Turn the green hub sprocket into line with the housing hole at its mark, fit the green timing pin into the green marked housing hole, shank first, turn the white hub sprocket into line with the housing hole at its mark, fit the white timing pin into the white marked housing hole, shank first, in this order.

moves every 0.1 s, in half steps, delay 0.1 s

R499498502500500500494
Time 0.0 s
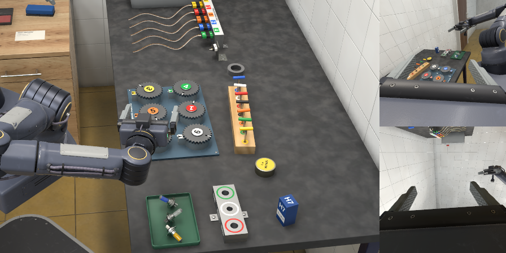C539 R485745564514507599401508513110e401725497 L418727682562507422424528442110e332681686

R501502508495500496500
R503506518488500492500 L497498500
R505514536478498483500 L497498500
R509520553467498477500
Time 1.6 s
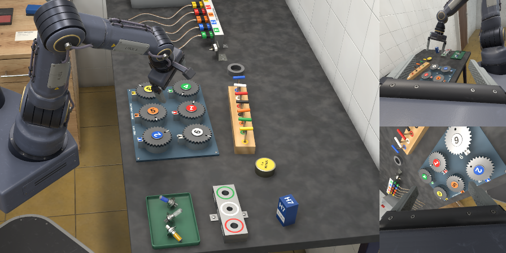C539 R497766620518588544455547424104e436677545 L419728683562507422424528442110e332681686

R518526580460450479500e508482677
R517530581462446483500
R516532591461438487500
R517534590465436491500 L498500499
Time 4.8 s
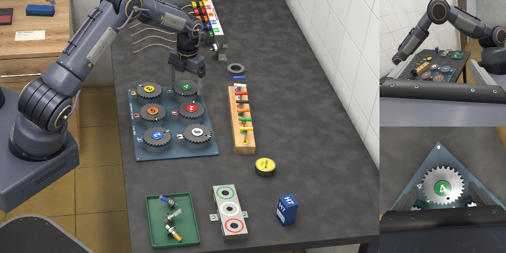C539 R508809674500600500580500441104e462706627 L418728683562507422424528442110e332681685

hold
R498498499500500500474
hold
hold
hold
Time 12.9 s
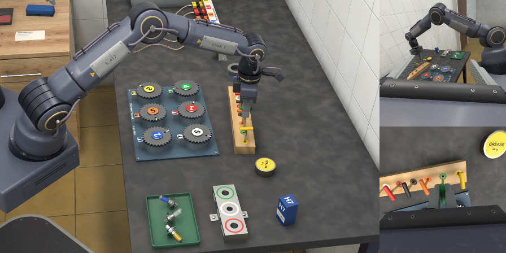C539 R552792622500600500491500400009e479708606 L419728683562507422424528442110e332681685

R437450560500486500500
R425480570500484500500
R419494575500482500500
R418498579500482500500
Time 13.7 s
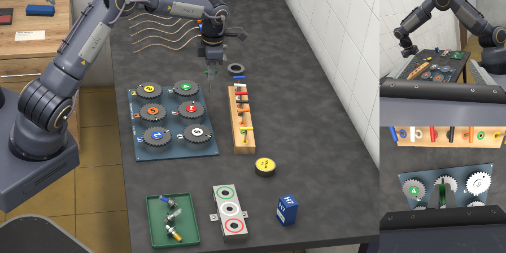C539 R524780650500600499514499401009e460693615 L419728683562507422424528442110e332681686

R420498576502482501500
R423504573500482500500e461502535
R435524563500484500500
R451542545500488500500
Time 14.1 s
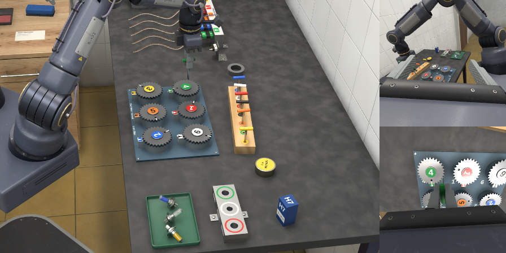C539 R507781666500600500526500404009e451691620 L418728683562507422424528442110e332681685

R471548525
R489538509
R500522500
R500508497
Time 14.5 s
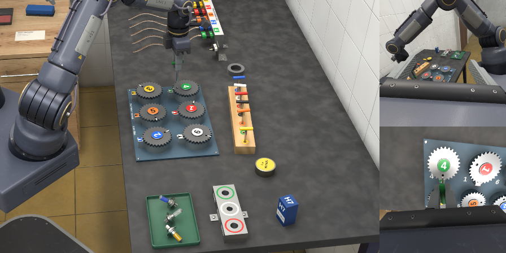C539 R501789673500600499532499405009e449694626 L418728683562507422424528442110e332681685

hold
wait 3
R500498497
R501498496
hold
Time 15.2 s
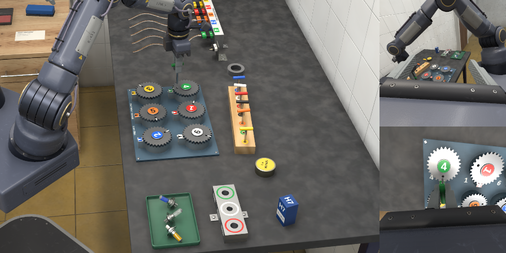C539 R501791673500600500531500405009e450695626 L418728683562507422424528442110e332681685

hold
hold
R498506499
R498514499
R500518497
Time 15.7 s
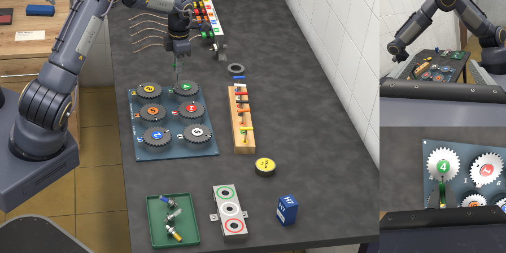C539 R501791673500600500531500405009e450695626 L418728683562507422424528442110e332681685

R500514497
hold
R498502499501500498500
hold
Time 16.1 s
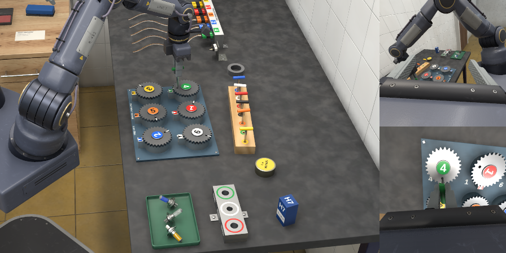C539 R501794672500600500531500405009e451696627 L418728683562507422424528442110e332681685

hold
hold
R498500499
R498506499
R498510499
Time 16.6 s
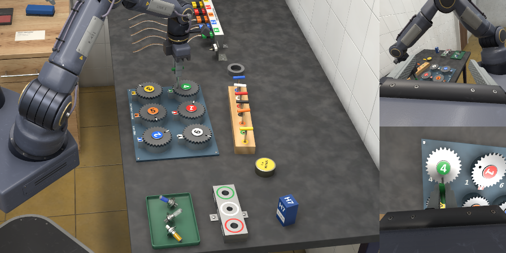C539 R501794673501600500531500405009e450696627 L418728683562507422424528442110e332681685

R498514499
R498518499
R498522499
R498522499
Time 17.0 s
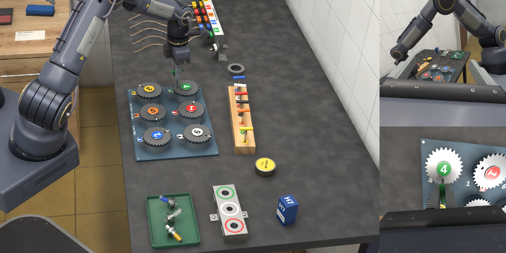C539 R501798673501600500531500405009e451697628 L418728683562507422424528442110e332681685

R500522497
R500520497
R498516499
R498510499
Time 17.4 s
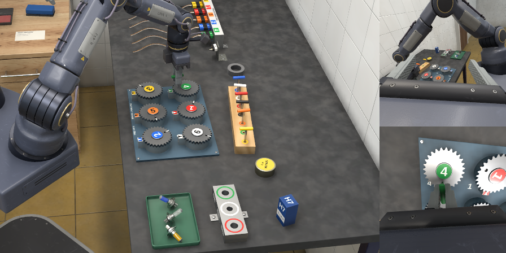C539 R501802673500600500531500405009e452699629 L418728683562507422424528442110e332681685

hold
hold
R498502499500500500517
hold
hold
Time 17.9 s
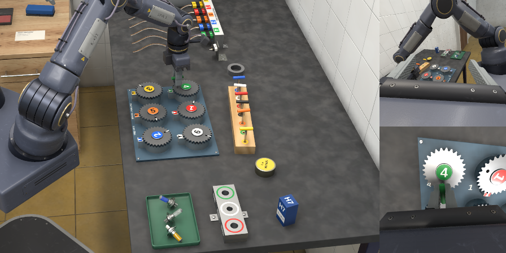C539 R501803673501600500531500405009e452700630 L418728683562507422424528442110e332681685

hold
hold
hold
hold
hold
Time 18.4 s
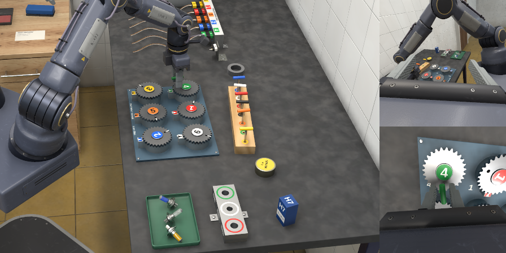C539 R501804673500600500531500405026e452700630 L418728683562507422424528442110e332681685

R500480497500500500540
R500458497500498500540
R501432493500496500540
R504420480500490500540
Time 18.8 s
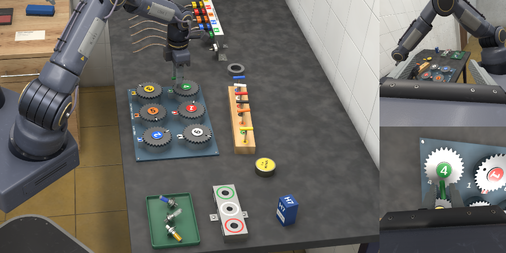C539 R501798673500600500532500405026e452698628 L418728683562507422424528442110e332681685

R513436448500470500540
R522468413500450500540
R528490397500440500540
R528496395500438500538
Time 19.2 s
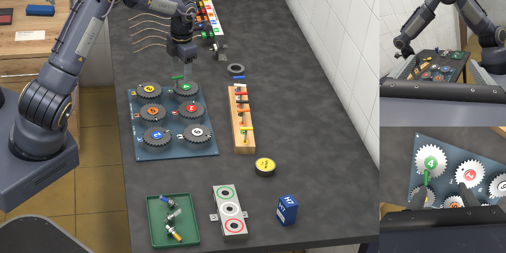C539 R504788660501600500555500417073e452690618 L418728683562507422424528442110e332681685

R529498390499436502500
R528498389499434502500
R528498392500436500500e517486435
R530500393500436500500
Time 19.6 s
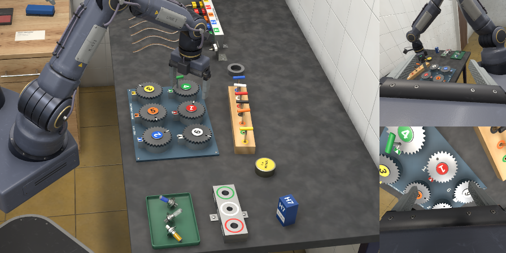C539 R510787638500600500587500450103e457684601 L418728683562507422424528442110e332681685

R527508396498438499500
R525520405498442499500
R515546437500462500500
R509570468500482500500
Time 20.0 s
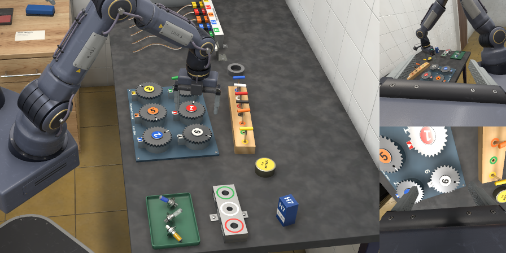C539 R516790617500600500600500491103e460683589 L418728683562507422424528442110e332681685

R499574492
R497562497
R498548499
R498538499
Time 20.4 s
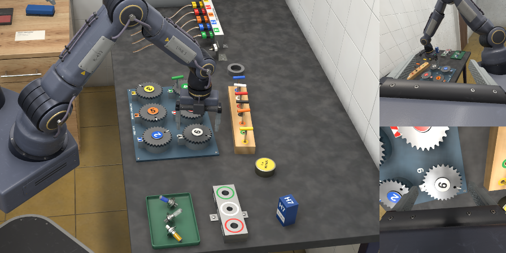C539 R516805615500600500600500495103e467688591 L419728683562507422424528442110e332681686

R498520499
R498506499
hold
hold
hold
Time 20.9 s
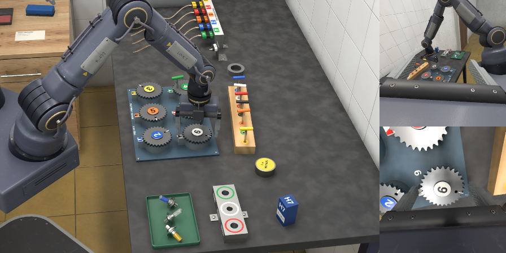C539 R516809615500600500600500495103e470691593 L419728683562507422424528442110e332681685

hold
R497498500
hold
R497498500
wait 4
R500500500500498500474
hold
R498500499500500500500
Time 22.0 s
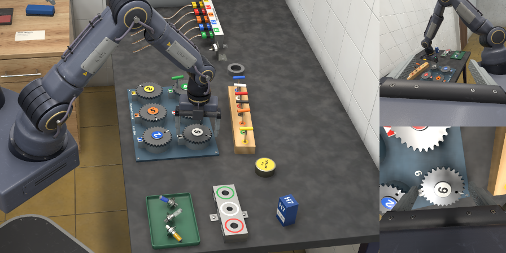C539 R516809615500600500600500495103e470691593 L418728683562507422424528442110e332681685

hold
hold
hold
R498498499500504500500
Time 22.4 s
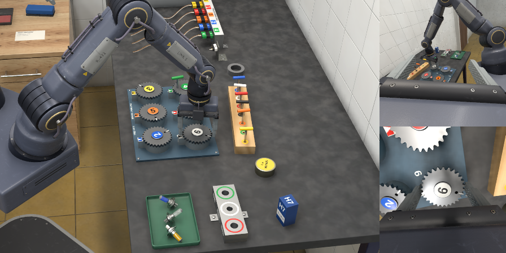C539 R516809615500600500600500495089e470691593 L419728683562507422424528442110e332681685

R498498499500524500500
R498498499500550500500
R498498499500574500500
R498498499500592500500
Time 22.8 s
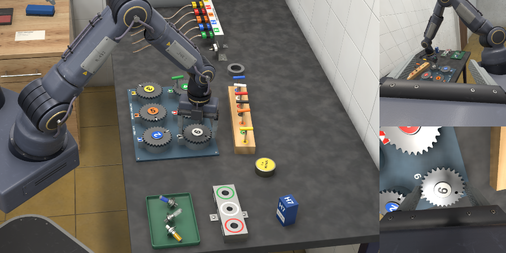C539 R516809615500600500597500477089e469691595 L419728683562507422424528442110e332681685

R498498499500600500500
R498498499500600500500e484504542
R498498499500602500500
R497498500500600500500
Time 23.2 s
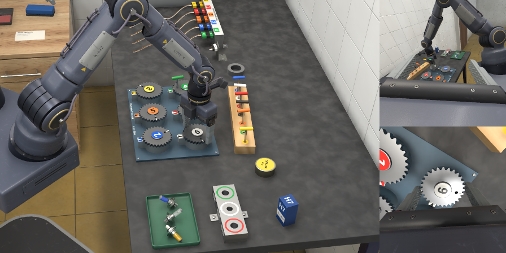C539 R516809615500600500560500420089e467691601 L419728683562507422424528442110e332681685

R497500500500600500500
R497500500500600500500
R497500500500600500500
R497500500500602500500
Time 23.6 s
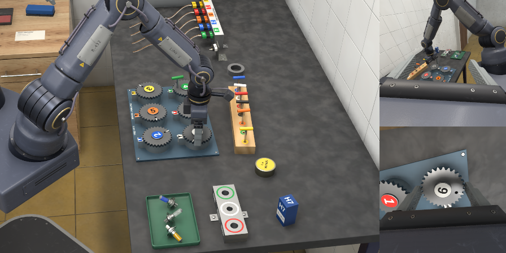C539 R516809615500600500491501400089e464693609 L419728683562507422424528442110e332681685

R497500500499602502500
R497500500499598502500
R497500500499580502500
R497500500499554502500e491516532
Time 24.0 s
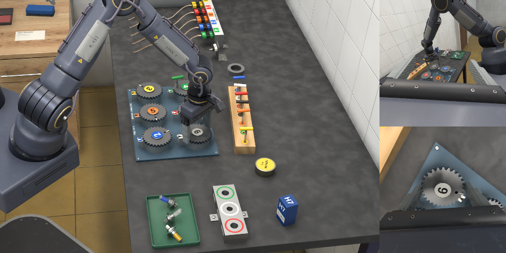C539 R516809615500600501426501433089e461695616 L419728683562507422424528442110e332681685

R499500502499528502500
hold
R499500502499500502500
hold
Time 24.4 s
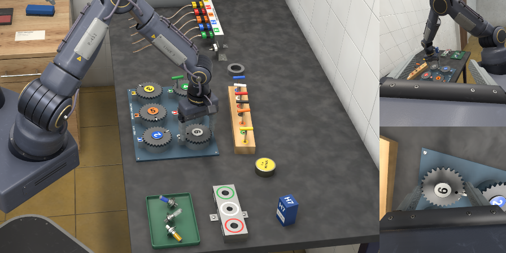C539 R516809615501600500411501454089e459697620 L418728683562507422424528442110e332681685

R499500502499498502512
hold
hold
hold
hold
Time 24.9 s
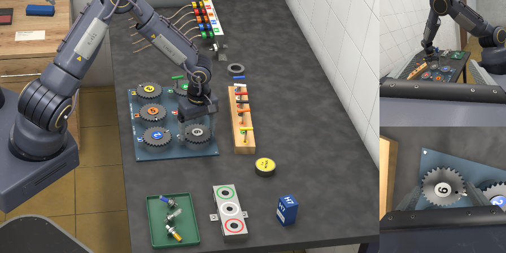C539 R516809616501600500411500454100e459697620 L418728683562507422424528442110e332681686

hold
hold
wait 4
R498498496
hold
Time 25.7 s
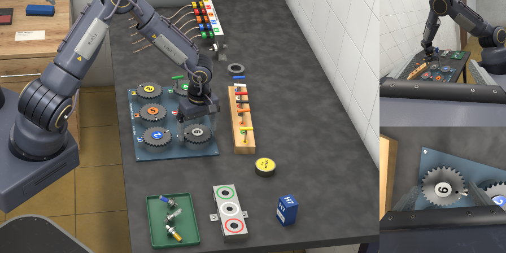C539 R516809616500600499412500453101e459697621 L418728683562507422424528442110e332681685

hold
hold
R498484499
R498464499
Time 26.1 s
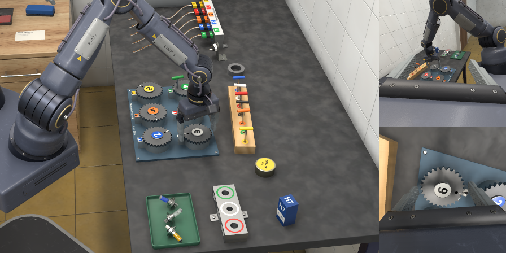C539 R516809615500600499412500453101e459697620 L418728683562507422424528442110e332681685

R498436499
R502418504501498498460
R514420523500488497460
R532436546498474496460
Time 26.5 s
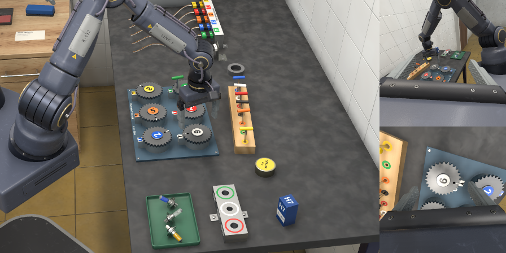C539 R517795616501600500412501452101e454691617 L418728683562507422424528442110e332681685

R546462569498462496460
R554486581498456493460
R557500584497454492460
R557502587497452492464
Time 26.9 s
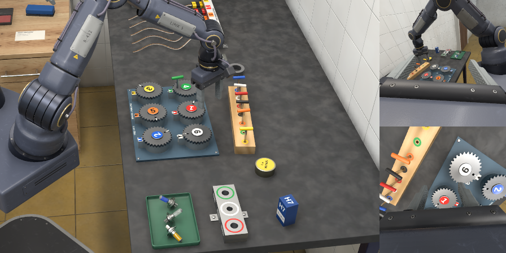C539 R527789631505600499429503430059e454693620 L419728683562507422424528442110e332681686

R557500584497454492500e532556533
R555500585495454493500
R555500585495454493500
R557502587495454493500
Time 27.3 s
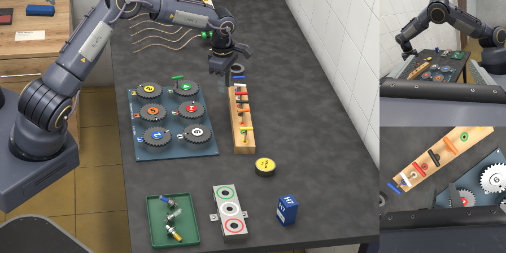C539 R539789649510599498457502410025e461704626 L418728683562507422424528442110e332681685

R552506574495460493500
R545512563495464493500
R529520536498478496500
R515524516500490497500
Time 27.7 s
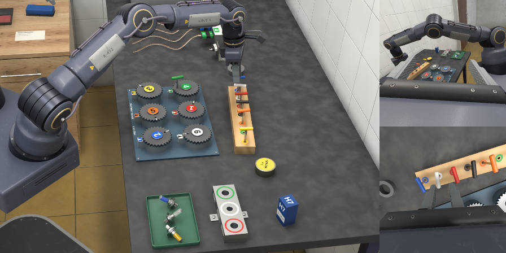C539 R550791664515599497483499401025e471720629 L419728683562507422424528442110e332681685

R506516502
hold
hold
hold
hold
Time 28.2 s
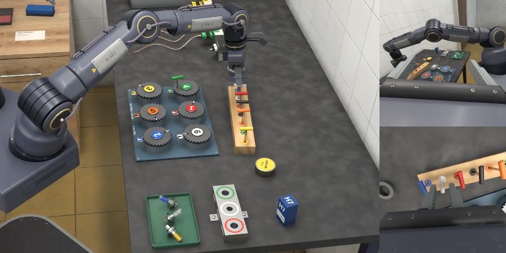C539 R551794665516599497485500401025e473725630 L418728683562507422424528442110e332681685

R498510499
R501522498
R504534498
R504538498
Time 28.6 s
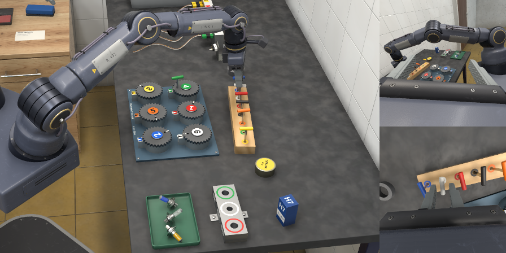C539 R551798665516599497485500401025e474726630 L418728683562507422424528442110e332681685

R503534500
R501522498
R501512498
hold
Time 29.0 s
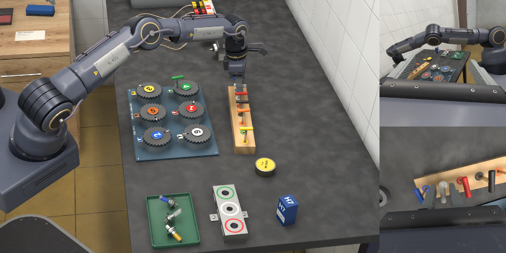C539 R552804665516599497485500401025e475731630 L419728683562507422424528442110e332681685

hold
R497496497500500500474
hold
hold
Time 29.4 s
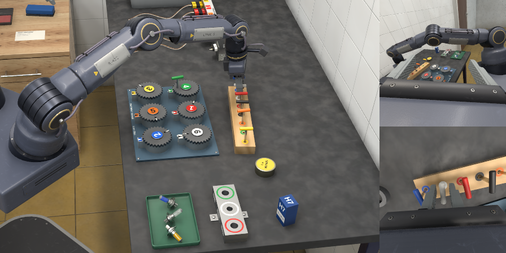C539 R552804665515599497485500401025e475731630 L418728683562507422424528442110e332681685

hold
hold
hold
hold
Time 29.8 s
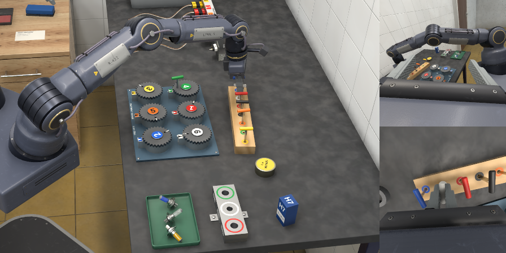C539 R552804665515599497485499401009e475731630 L418728683562507422424528442110e332681685

hold
R498482499
R498462499
R498434499
R495416496
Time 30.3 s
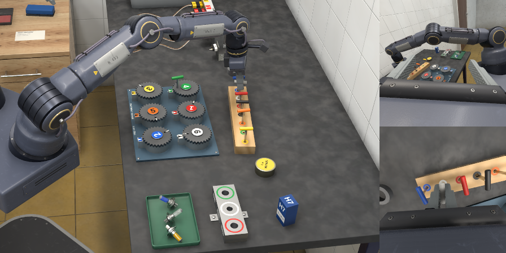C539 R552799665515599497485499401009e475730630 L418728683562507422424528442110e332681685

R485404481
R469416462e458414493
R454444444e440402493
R441474430500500500500
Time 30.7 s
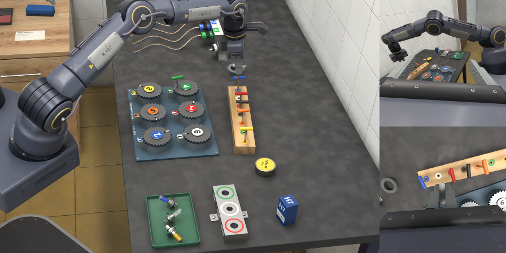C539 R548782660516599498486500401009e470717628 L418727683562507422424528442110e332681685

R432492420
R430496415
R429498414
R430500415
